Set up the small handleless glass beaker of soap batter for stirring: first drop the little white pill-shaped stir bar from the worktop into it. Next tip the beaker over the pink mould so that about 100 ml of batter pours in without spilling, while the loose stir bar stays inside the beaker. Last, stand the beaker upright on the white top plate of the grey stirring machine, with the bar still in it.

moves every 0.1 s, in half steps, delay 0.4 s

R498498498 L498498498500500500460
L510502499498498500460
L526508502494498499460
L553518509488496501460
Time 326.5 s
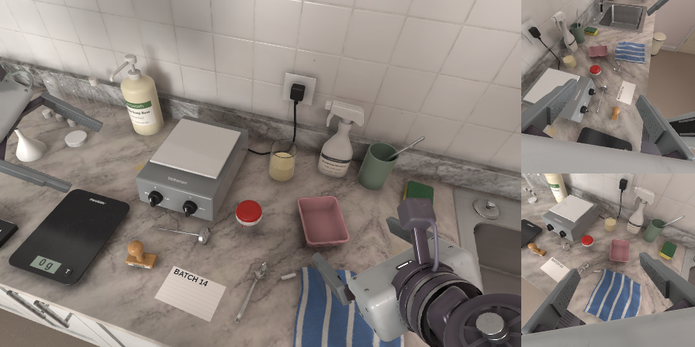C548 R537598302486564575590476537104e563555187 L436593336580561501485522404104e327580322

L581528515482492502460
L601536515480488502460
L610544509480486504460
L610548503479486506460
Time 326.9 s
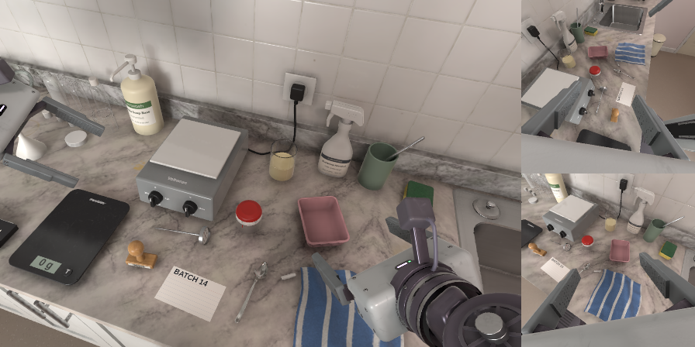C548 R537597302486564575590476537104e563554188 L440595336580561499486518403079e331581326

L609552497481486506462
L607558491483486509500
L606562485487484509500
L602564481489484511500
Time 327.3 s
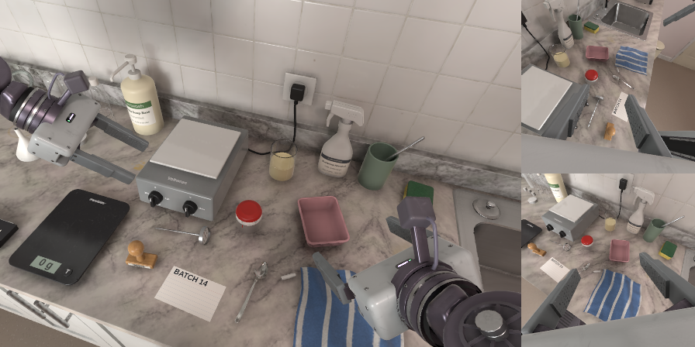C548 R537598302486564575590476537104e563554188 L461603339578563497493503400052e351583339

L596566476491484511500
L593570472493484511500
L589572467497484512500
R496498498 L587574463501482510500
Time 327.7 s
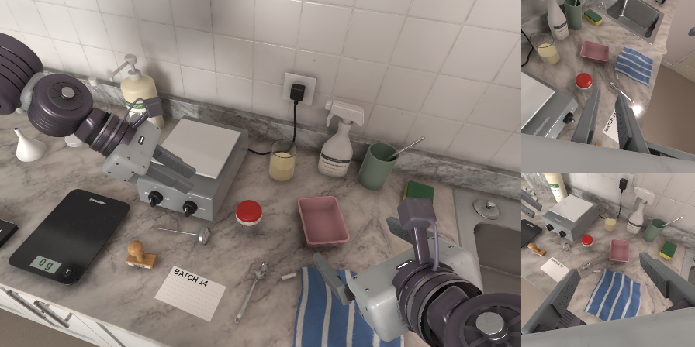C548 R537598302486564575590476537104e562554187 L480613337574567497502494400022e368586345

L584576459503482510500
L582578455507482509500
L578578452511484507500e619510468
L570580458512486505500e601502468
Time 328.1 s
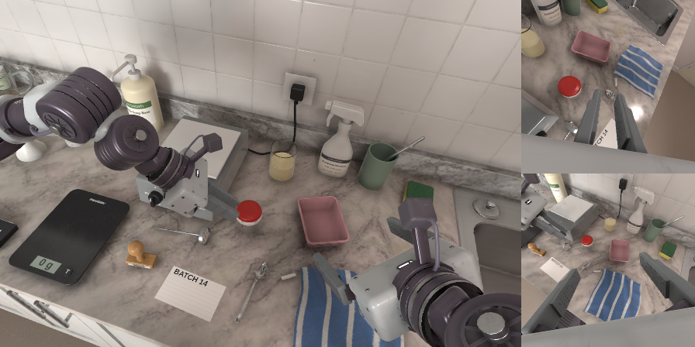C548 R537598302486564575590476537104e562554187 L498627332568573501512490401022e392589348

L559582467512488503500e583514469
L542574481508490503500
L525562492
L510538499
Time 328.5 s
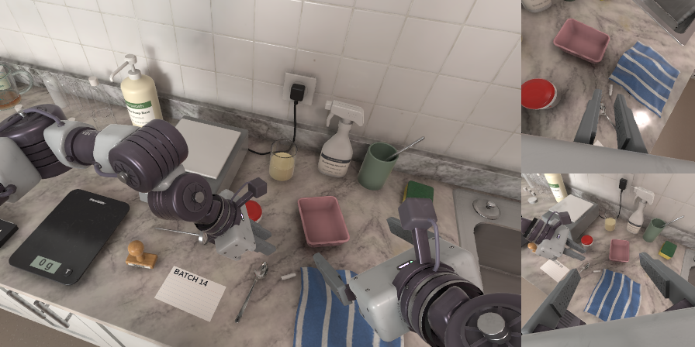C548 R537598302486564575590476537104e562554187 L516645322563577513525496403022e419593342

L500518500
hold
hold
hold
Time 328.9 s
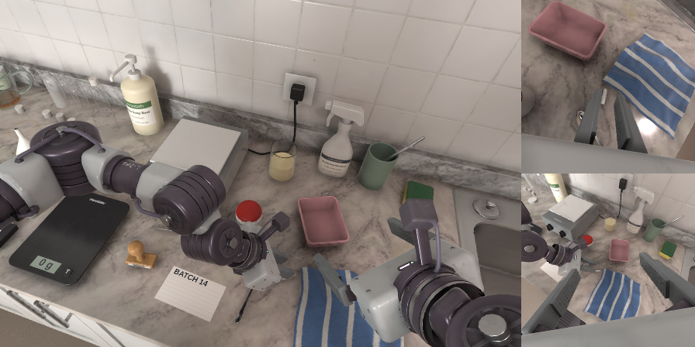C548 R537598302486564575590476537104e562554188 L523657320561577518529500404022e427597338

hold
hold
L496496498
hold
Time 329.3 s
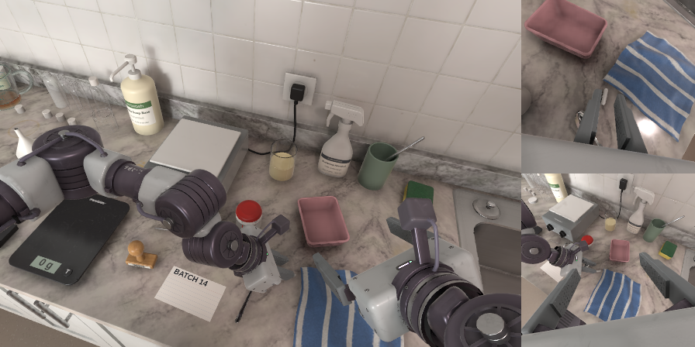C548 R537598302486564575590476537104e562554187 L523658320561577518529500404022e427599338

L496496498
hold
hold
L502512502
L508524505500498498500
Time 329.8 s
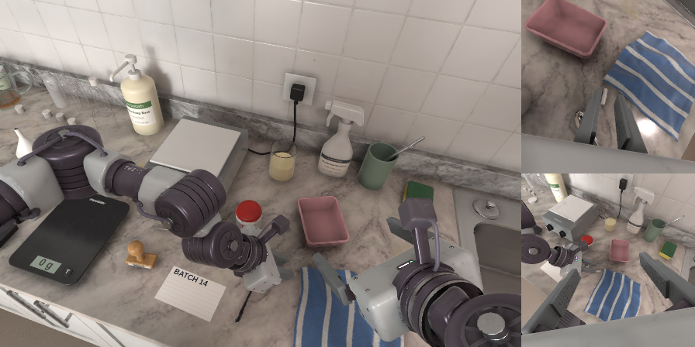C548 R537598302486564575590476537104e562554188 L523658320561577518529500404022e427599338

L512540505
L511542507502496498500
L510540505
L506528502
L502516500500500500500
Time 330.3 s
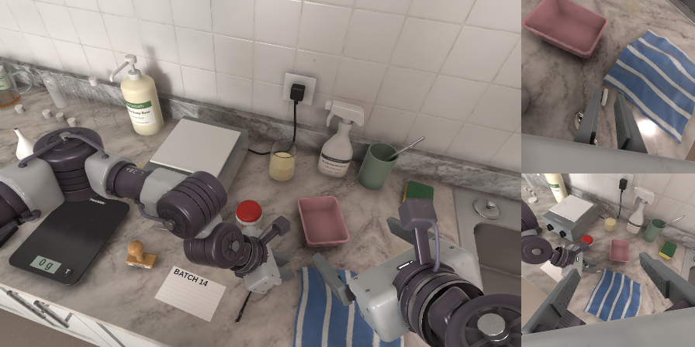C548 R537598302486564575590476537104e562554188 L524660321561577518529500404022e427601338

hold
L498500498
hold
L498500500500500500478
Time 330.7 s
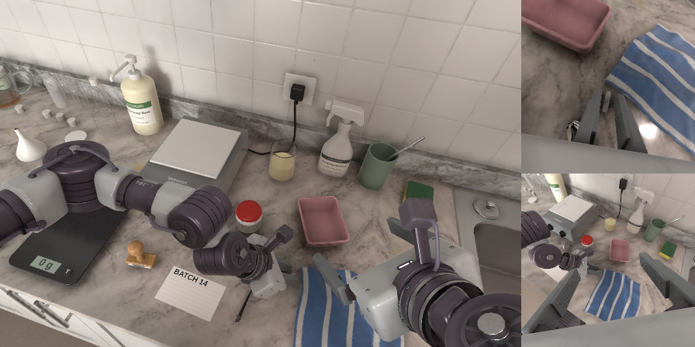C548 R537598302486564575590476537104e562554188 L526668322561577520531501405022e428607336

hold
hold
hold
hold
hold
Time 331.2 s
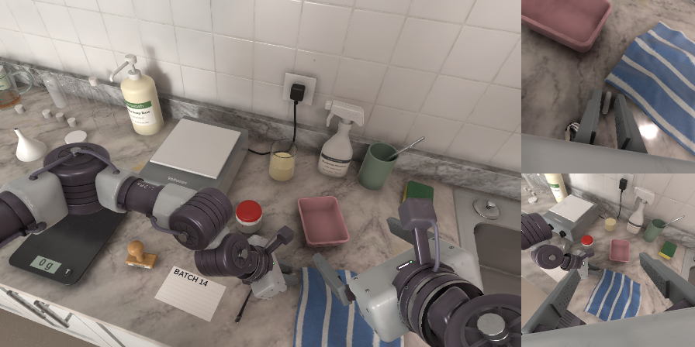C548 R537598302486564575590476537104e562554188 L526669322561577520531500405018e428607336

hold
hold
hold
hold
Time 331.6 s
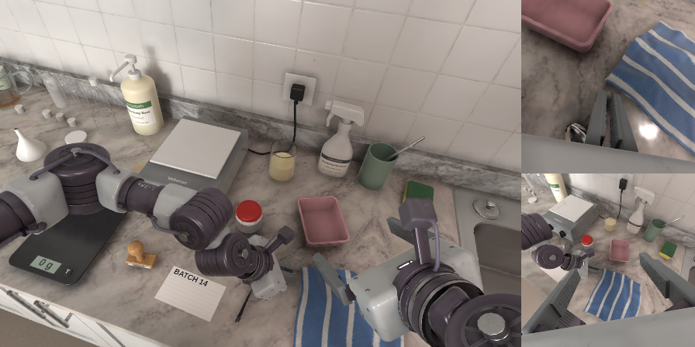C548 R537598302486564575590476537104e562554188 L526669322561577520531500405008e428607336

L494480498
L492462501
L490442523500494498500
L490434549500490498500
L491440582500484498500
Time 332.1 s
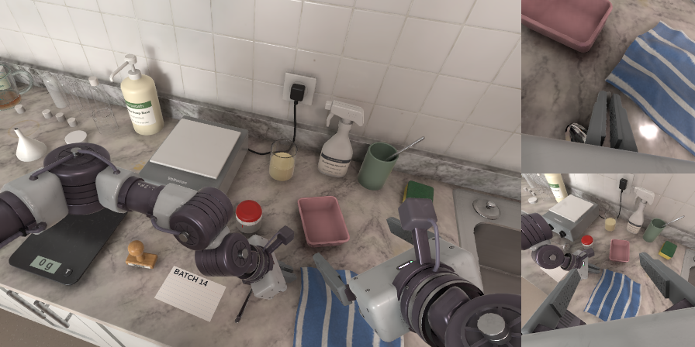C548 R537598302486564575590476537104e562554188 L526669322561577520531500405008e428607336

L493450606502480498500
L494458616502478496500
L496460616502480496500
L496458618504478494500
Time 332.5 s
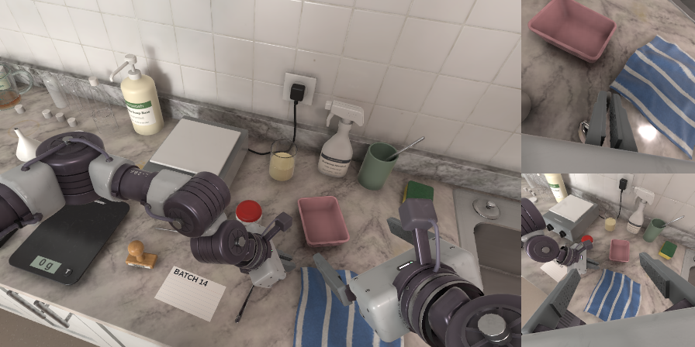C548 R537598302486564575590476537104e562554188 L525658328561576523535500406008e426599339

L494460616504478496500
L494460616504478496500
L494460616502478496500
L496458616502478494500
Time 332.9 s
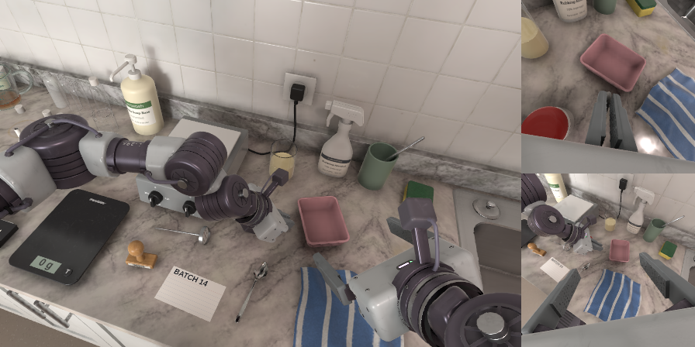C548 R537598302486564575590476537104e562554187 L525650351558575532548500412008e423593341

L494460614502478494500
L495464612504478496500
L495474602504480496500
L499492578502486498500
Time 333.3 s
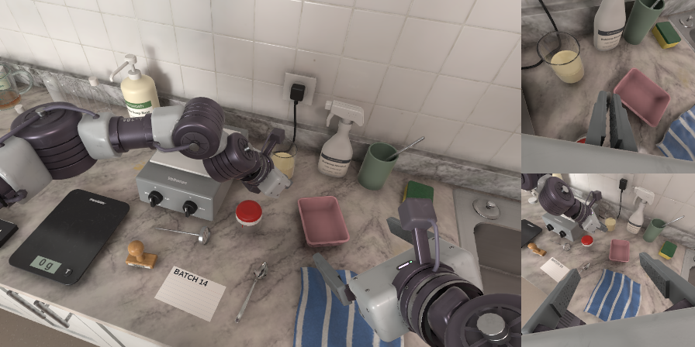C548 R537598302486564575590476537104e562554187 L524643374555573541560500420008e424588340

L502508548502492498500
L502512522
hold
hold
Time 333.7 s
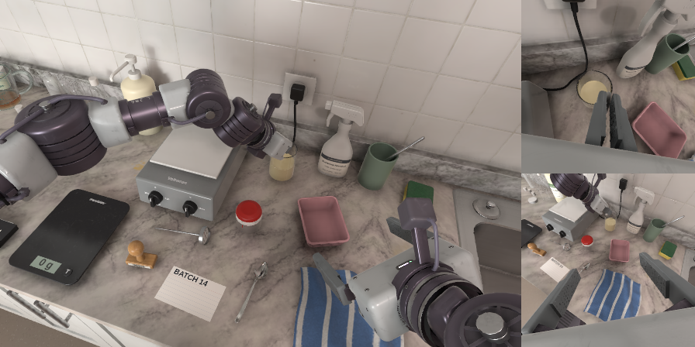C548 R537598302486564575590476537104e562554187 L524637396550571549570500429008e431584337

hold
hold
hold
hold
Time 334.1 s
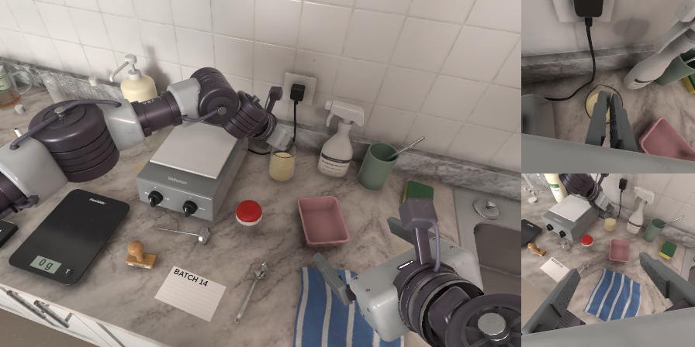C548 R537598302486564575590476537104e562554187 L525639400549571551572500431008e434585336

hold
L496498496
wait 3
L496508498
L496520500
L498534500500498500500
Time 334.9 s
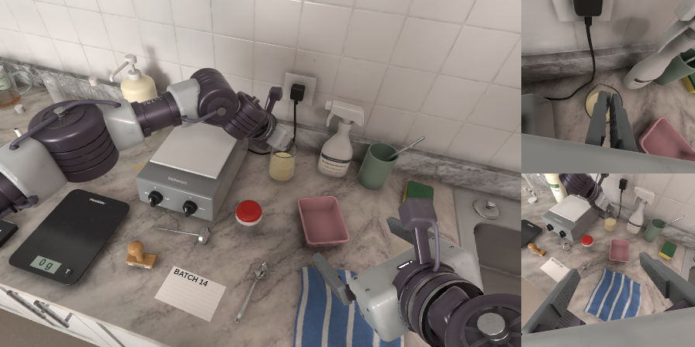C548 R537598302486564575590476537104e562554187 L525639400549570551572500431008e434585336

L498540502
L496540500
L496530498500500500511
L496516498
hold
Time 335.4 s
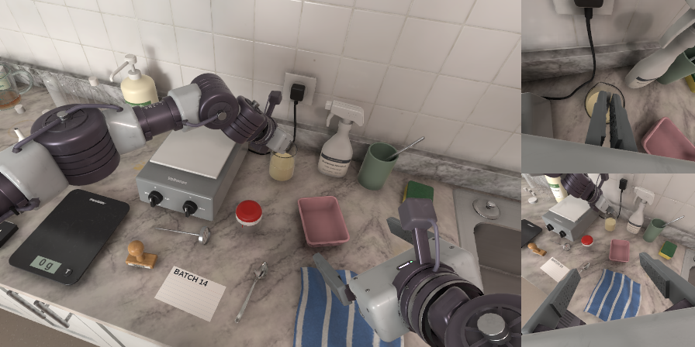C548 R537598302486564575590476537104e562554187 L525644400549571551572500431008e435589335

hold
hold
hold
hold
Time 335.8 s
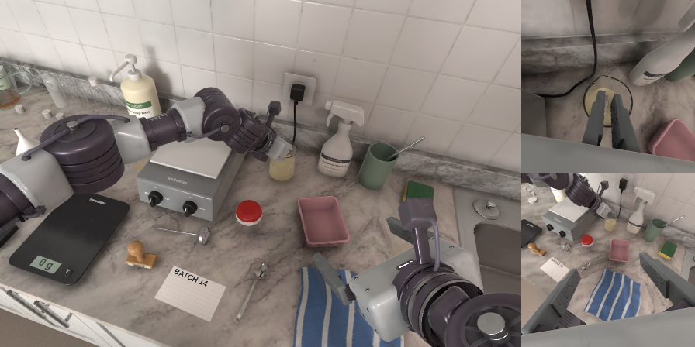C548 R537598302486564575590476537104e562554187 L525650401549571551573500431019e435591334

hold
L494496498
hold
L494496498
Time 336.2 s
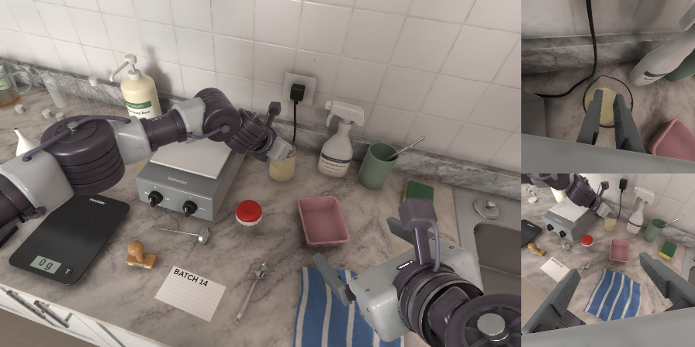C548 R537598302486564575590476537104e562554187 L525649401549571551573500431019e435591334

hold
hold
L494482496
R498500500500500500492 L489464493502502500500
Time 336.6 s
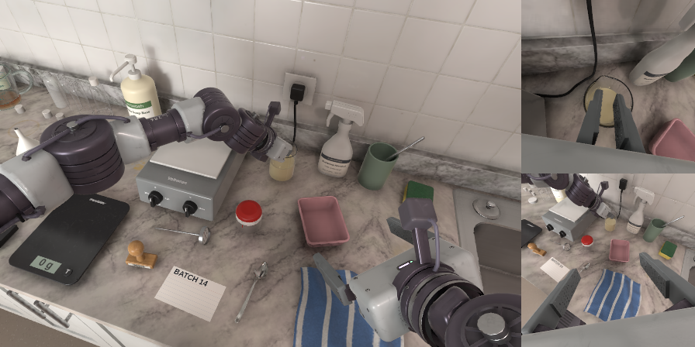C548 R537598302486564575590476537104e562554187 L525649401549571551573500431019e435591335

R505508506504500502500 L465448487
R515522515506500504500 L436446479500504500500
R527540532509502507500 L408450472
R536554547513504509500 L394460469498504500540
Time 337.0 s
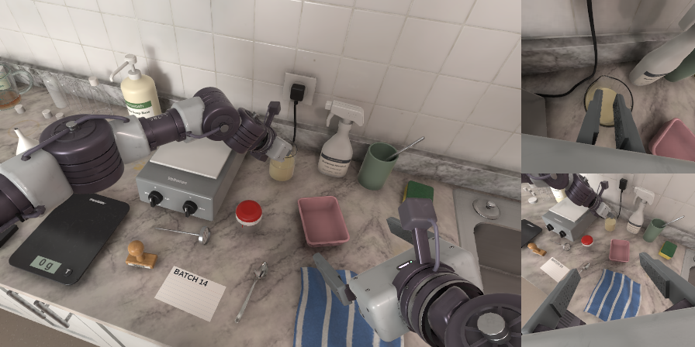C548 R537598302486564575590476537104e562554187 L525649401549571551573500431019e435591335

R541564564515504511500 L388468466498504500540
R538568575513506511500 L390468467500506500540
R527566587509508511500 L389468464500506502540
R514560594505510510500 L389468464498506502540
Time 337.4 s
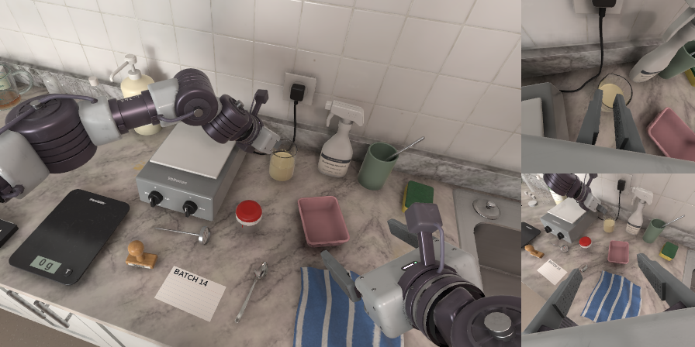C548 R541603306484560578591478535096e567563190 L512638396550570551571500430019e414586344

R502552598501512508500 L388468466498504500540
R491546604497512508500 L387468464498504500540
R479536605496512506500 L386468466498506502540
R471532606492512505500 L384466468498506502500
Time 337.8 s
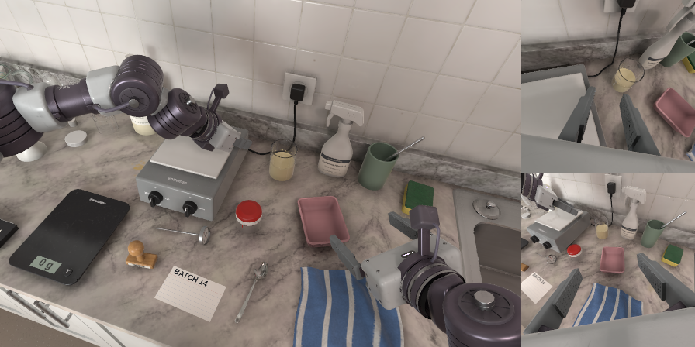C548 R548615320482553583593482531096e573574199 L494632391551570550569501428046e396584347

R461526605490512505500 L386466474
R455520605488512505500 L385464482500504500500
R451516604486512503500 L385462484500506500500
R449514602484512503500 L385464482498506500500
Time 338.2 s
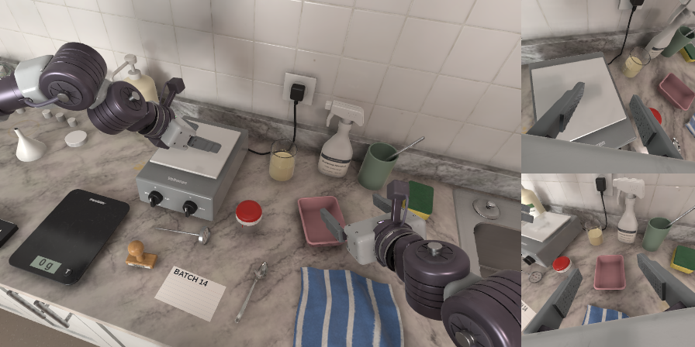C548 R548624340485553583596488525096e577597222 L473626385553570548567500426082e375582346

R447510600484512503500 L388466472498506500500
R446508598484512503500 L391468465e405488440
R446508598484512503500 L398472453500504502500
R446508594484510505500 L408476448500504502500
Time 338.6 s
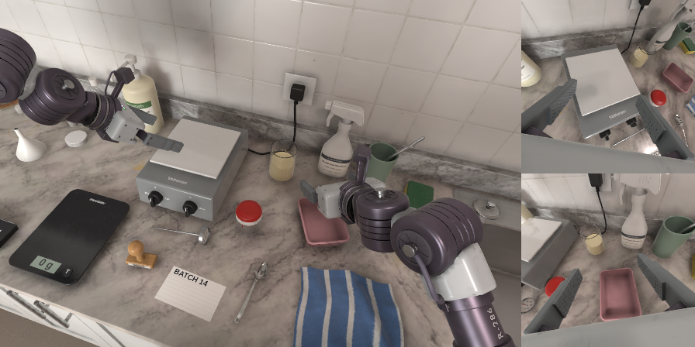C548 R540630360489559580598493519096e572608252 L451619381554570547565501424104e354580340

R450518588484510505500 L430482454498504500500
R457526577486508503500 L453490466
R473534556492506501500 L480494480498502500500
R489532533
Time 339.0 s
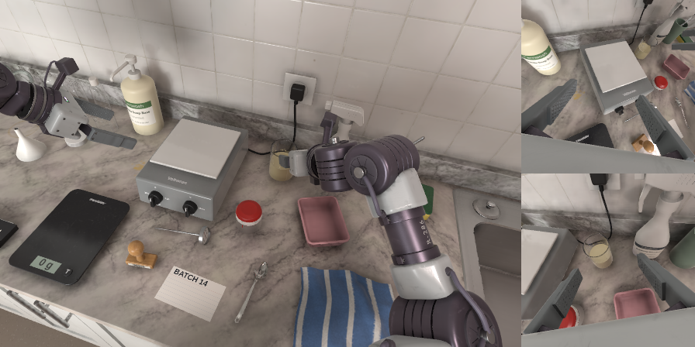C548 R530632380493568573599497512096e560605278 L430613376555570545563501422104e335578329

R501520510 L502498496
R504508500
hold
hold
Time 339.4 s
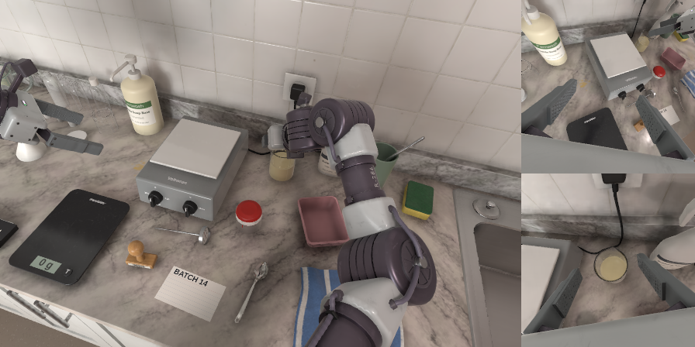C548 R521638397495575567600499508096e545602295 L419611369556570543561500421104e325578320

hold
hold
R500498496
R501496494 L506498497
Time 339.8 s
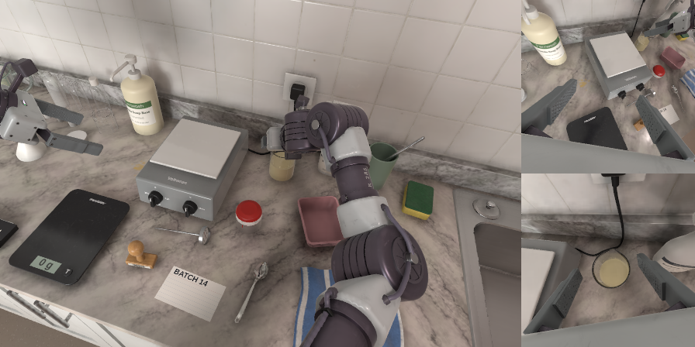C548 R522640398495574567600500507096e545602295 L419611369556571543561500421104e325578320

L506498497
hold
hold
L502498496
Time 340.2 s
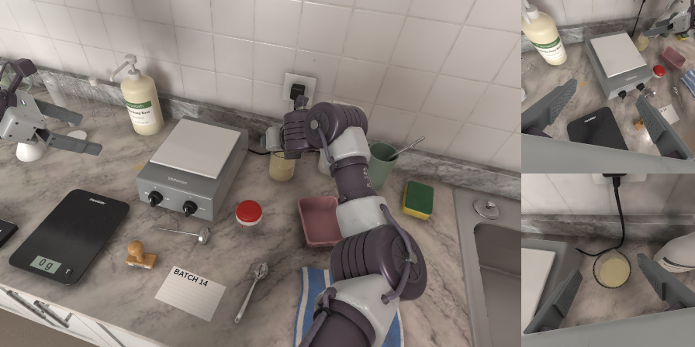C548 R521640398495574567600500507096e545602295 L419611369556571543561500421104e325578320

hold
R502500496
R502512498
R502528502
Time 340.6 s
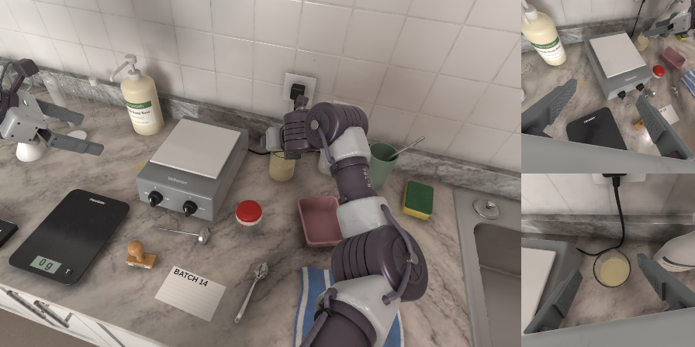C548 R521640398495574567600500507096e545602295 L420611369556571543561500421104e326578321

R503552506
R503570510
R503576510500502500500
R503572510500502500493
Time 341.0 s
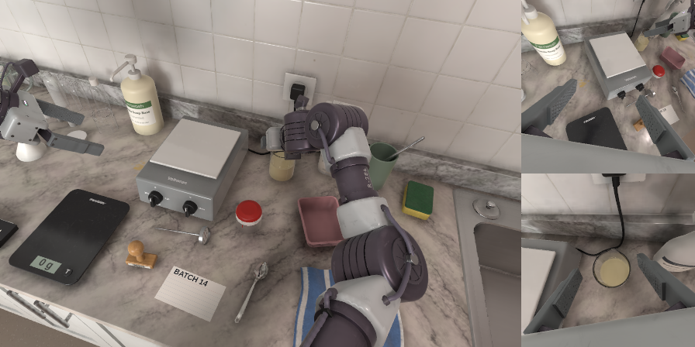C548 R522641398495574567600500507096e545603294 L420611369556571543561500421104e326578321

R501556508
R502540504500500500500
R500520500
hold
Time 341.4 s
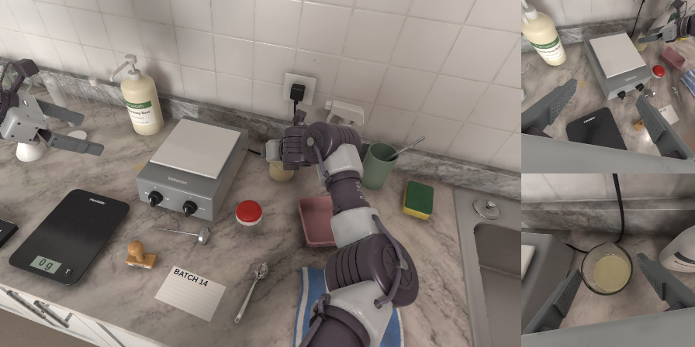C548 R522653400495574567600500507096e543609294 L420611369556571543561500421104e326578321

hold
R500496498500500500470
hold
R500498498
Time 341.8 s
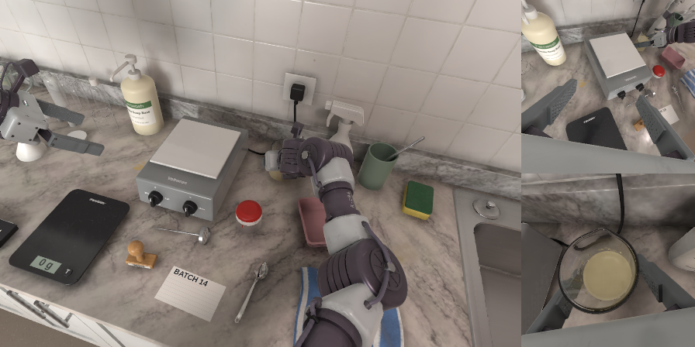C548 R522662402496575566600500507089e542613294 L420611369556571543561500421104e326578321

hold
hold
hold
hold
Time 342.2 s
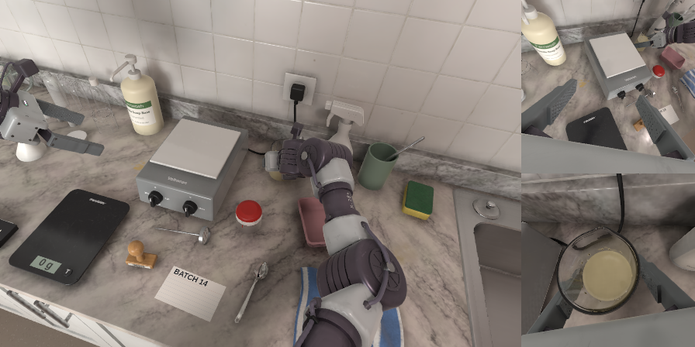C548 R522662402496575566600500507079e541612294 L420611369556571543561500421104e326578321

hold
hold
hold
hold
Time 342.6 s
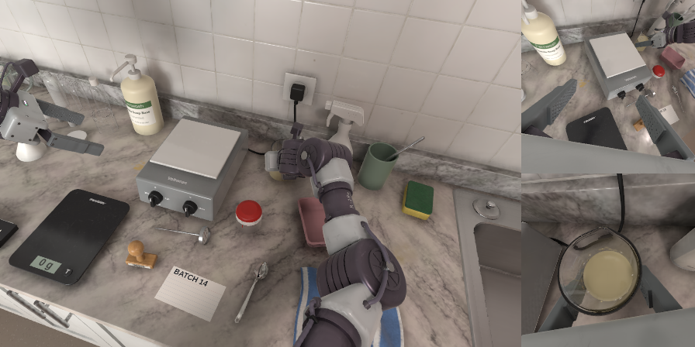C548 R522662402496575566600500507069e541612294 L420611369556571543561500421104e326578321

hold
hold
R503480492
R503460488498504502500
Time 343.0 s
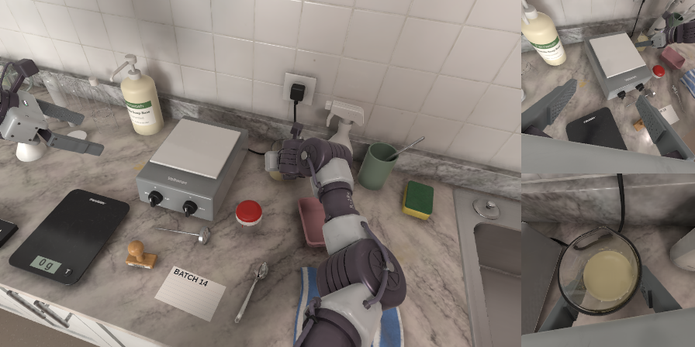C548 R522662402496575566600500507068e541612294 L420611369556571543561500421104e326578321

R504430474496510506500
R504418458489516511500
R507410442485522513500
R508416434481526516500e509432511
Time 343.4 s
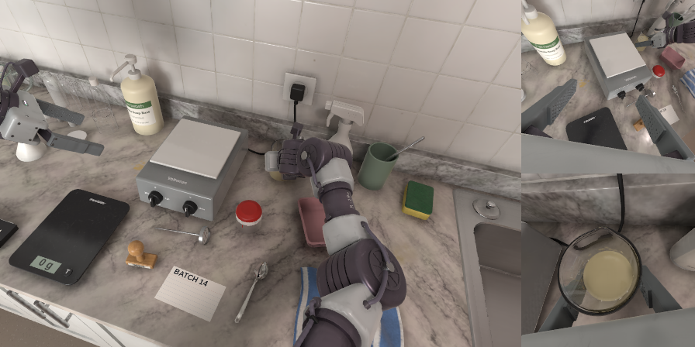C548 R522661401496575566600500506068e542611294 L420611369556571543561500421104e326578321

R508438428479528516500e514428505
R508460426479530516500e518430498
R508482426479530516500e521430492
R508492426479528516500e528428482
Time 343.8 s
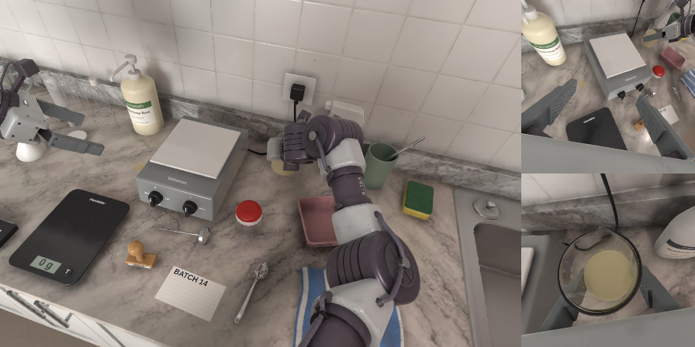C548 R523648395497578562600506497068e544605295 L420611369556571543561500421104e326578321

R508498426479528516500e526434480 Le506502504
R508500424479528516500e522440478
R508500424478530518500e520452478
R506502424478530518500e520458476
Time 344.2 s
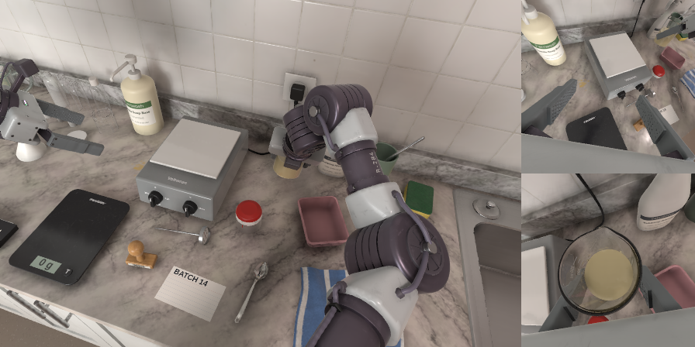C548 R524640382500586551596515476068e548592294 L420611369556571543561500421104e326578321

R506510426479528516500e518468477
R504522426479528516500e516476479
R506532428479528516500e520484474
R506536432481526516500e518488475 L500498498
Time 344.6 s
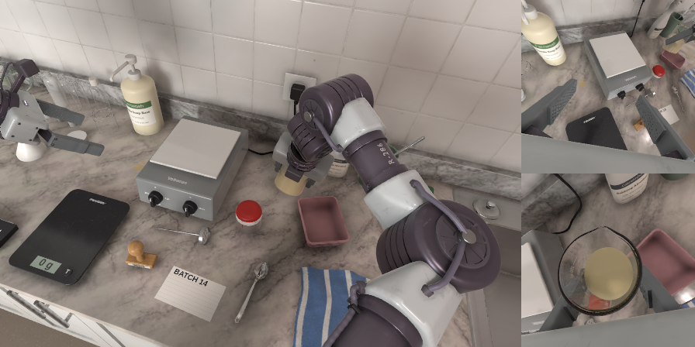C548 R526640368499592539588520456068e554581289 L420611369556571543561500421104e326578321

R503530444485522513500e516488477
R502522458489516509500e509486485
R500510476
hold
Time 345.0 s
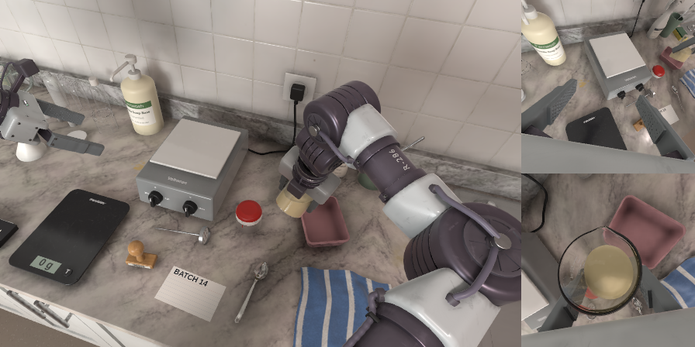C548 R527645353494597525573522435068e559575282 L420611369556571543561500421104e326578321

hold
hold
hold
hold
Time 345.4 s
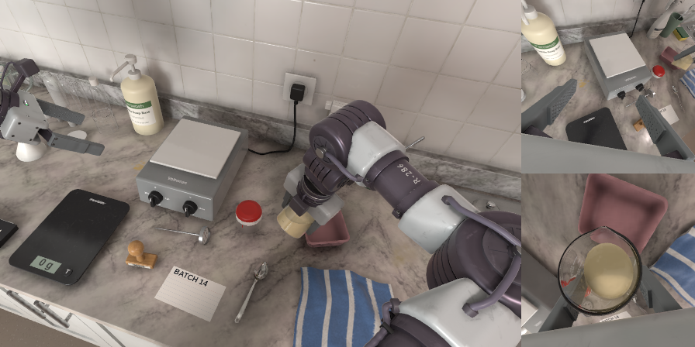C548 R528650346491598520565521427068e561574279 L420611369556571543561500421104e326578321

hold
hold
hold
hold
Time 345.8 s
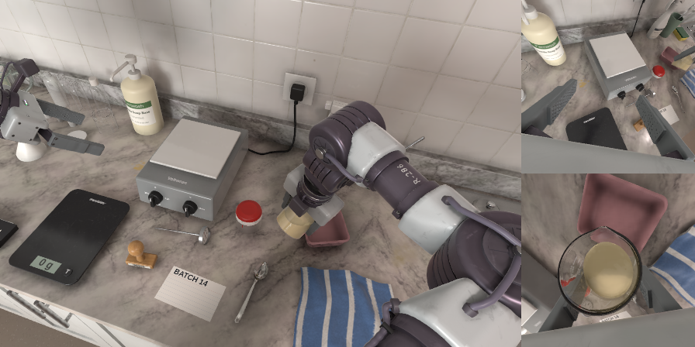C548 R528650346491598520566521427068e561574279 L420611369556571543561500421104e326578321

hold
hold
hold
hold
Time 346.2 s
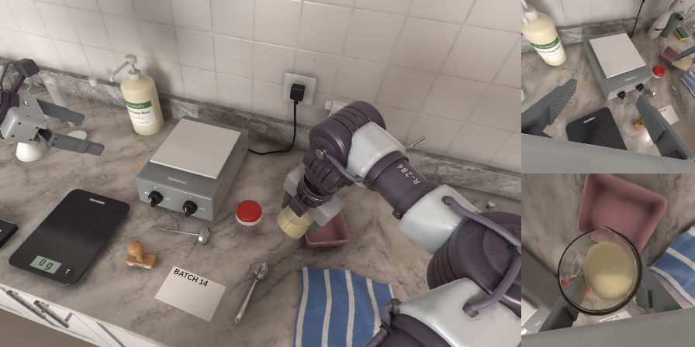C548 R528650346491598520566521428068e561574279 L420611369556571543561500421104e326578321

hold
hold
hold
hold
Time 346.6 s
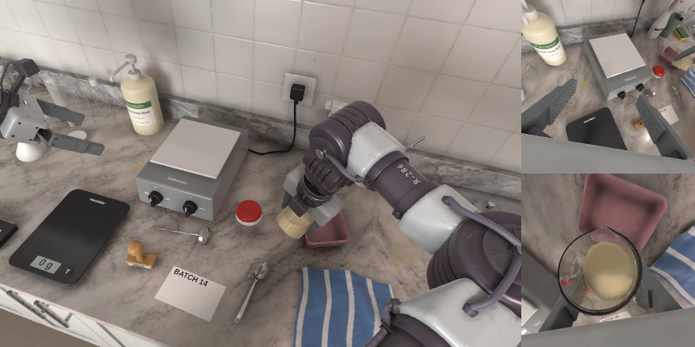C548 R528650346491598520566521428068e561574279 L420611369556571543561500421104e326578321

hold
hold
hold
hold
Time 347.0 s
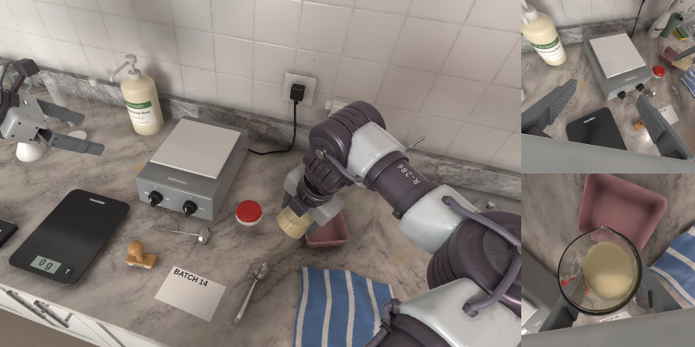C548 R528650346491598520566521428068e561574279 L420611369556571543561500421104e326578321

hold
hold
hold
hold
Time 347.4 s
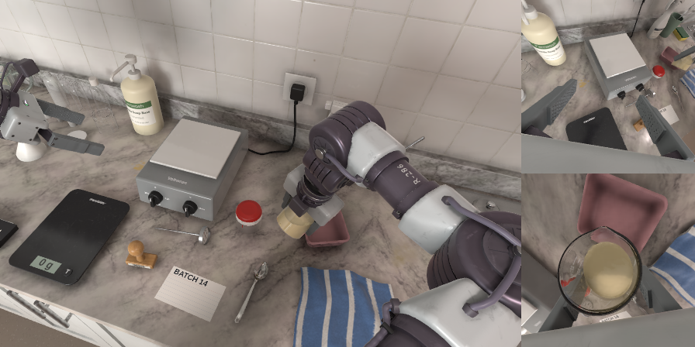C548 R528650346491598520566521428068e561574279 L420611369556571543561500421104e326578321

hold
hold
hold
hold
